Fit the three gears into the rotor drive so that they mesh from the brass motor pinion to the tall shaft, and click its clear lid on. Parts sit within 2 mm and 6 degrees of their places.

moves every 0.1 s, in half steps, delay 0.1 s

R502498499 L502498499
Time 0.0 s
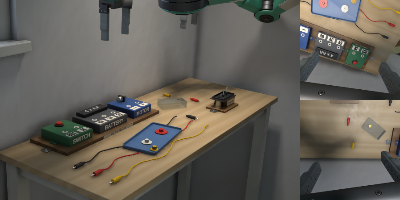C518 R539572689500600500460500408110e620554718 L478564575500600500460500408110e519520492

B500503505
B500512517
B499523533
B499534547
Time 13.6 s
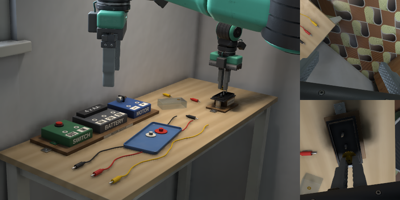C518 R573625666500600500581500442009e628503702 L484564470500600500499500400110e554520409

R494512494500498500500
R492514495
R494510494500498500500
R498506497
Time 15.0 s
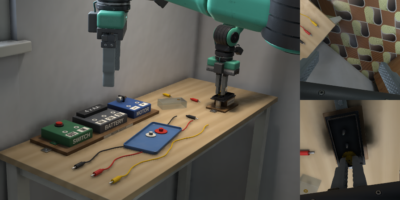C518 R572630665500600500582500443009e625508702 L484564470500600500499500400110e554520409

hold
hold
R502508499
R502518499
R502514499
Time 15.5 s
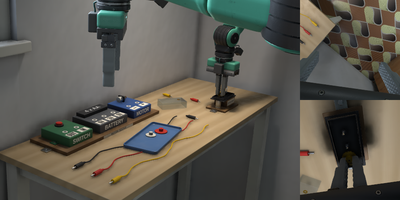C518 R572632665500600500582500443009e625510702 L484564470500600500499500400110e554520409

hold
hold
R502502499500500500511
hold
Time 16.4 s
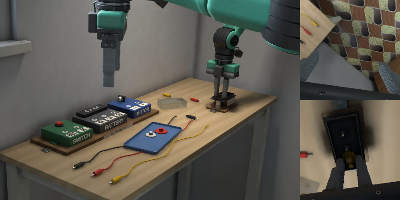C518 R572631665500600500582500443020e626508702 L484564470500600500499500400110e554520409

R488442481
R474454462
R453470440
R438486423500500500503
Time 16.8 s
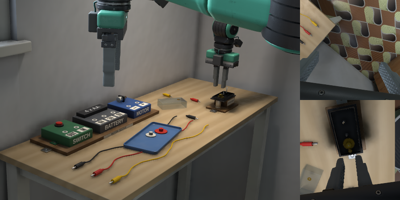C518 R567621659500600500582500443020e625508702 L484564470500600500499500400110e554520409

R432496418
R433500415e434584482
R431498413e426584473
R429496412e425584467
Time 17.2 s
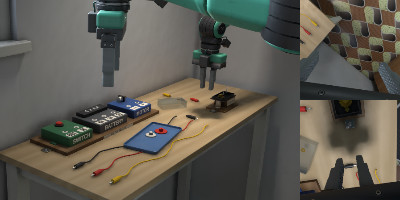C518 R552620642500600500582500443023e612526698 L484564470500600500499500400110e554520409

R431498413e422582459
R431500413e418574452
R431500413500500500503
R431498413
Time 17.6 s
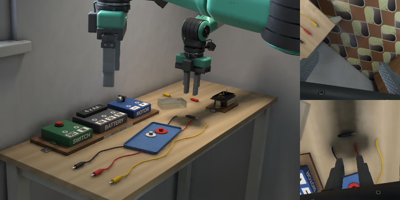C518 R538620626500600500582500443023e599539692 L484564470500600500499500400110e554520409

R431498413
R431502413499500503504
R433508415
R437518422
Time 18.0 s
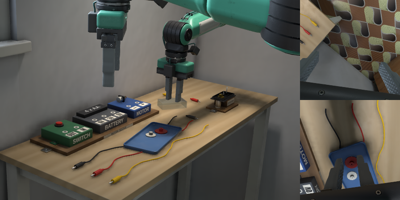C518 R521620605500600500582500443027e578553674 L484564470500600500499500400110e554520409

R446532432
R458546448
R472556463
R486556481
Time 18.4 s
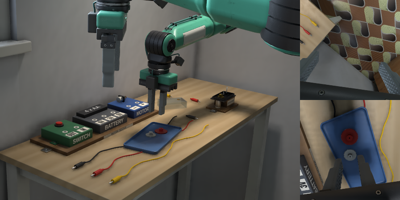C518 R509629591500600500582500443027e569560661 L484564470500600500499500400110e554520409

R495546492
R501528497
R502512499
R501502502500500500500
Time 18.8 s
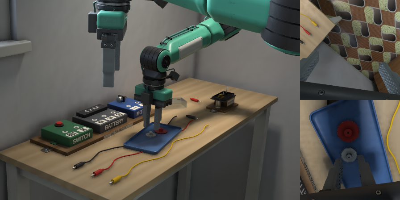C518 R508637589500600500582500443027e569563658 L484564470500600500499500400110e554520408

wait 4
R503498501
hold
hold
R501510502500500500494
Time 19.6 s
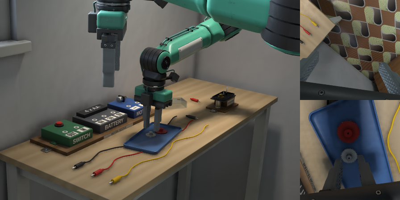C518 R508637589500600500582500443027e569563658 L484564470500600500499500400110e554520409

R500522504500500500492
R501524502
R501518502
R501510502
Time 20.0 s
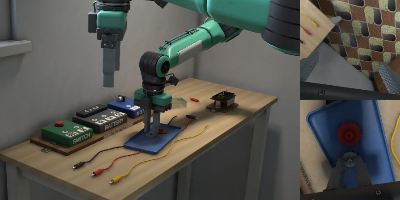C518 R508642590500600500582500443019e570565657 L484564470500600500499500400110e554520409

R503504501
R502502499500500500480
hold
hold
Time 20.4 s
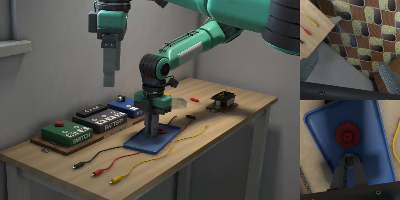C518 R508642590500600500582500443009e569565656 L484564470500600500499500400110e554520409

hold
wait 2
R501480502e493488504
R502454503e491478513
R506426506
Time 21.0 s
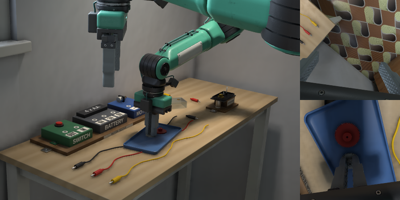C518 R507640590500600500582500443009e569563658 L484564470500600500499500400110e554520409

R515412512
R527418532
R543438551
R556462567
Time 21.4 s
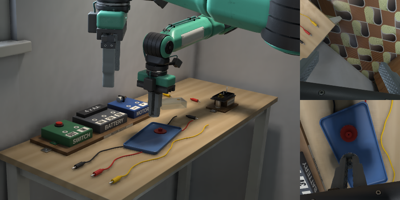C518 R512623594500600500582500443009e573556668 L484564470500600500499500400110e554520408

R565478577
R570492581
R571496583
R568498582
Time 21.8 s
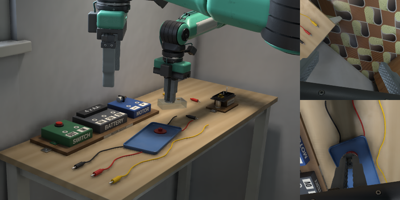C518 R526619611500600500582500443009e588548683 L484564470500600500499500400110e554520409

R567500581
R570500581
R570498581
R567498581
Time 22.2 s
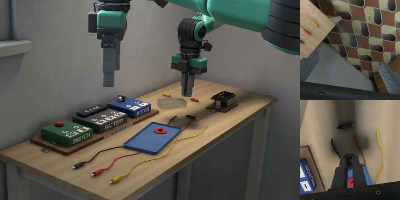C518 R540619629500600500582500443009e605535694 L484564470500600500499500400110e554520409

R568498582
R569498580
R570500581
R569500580
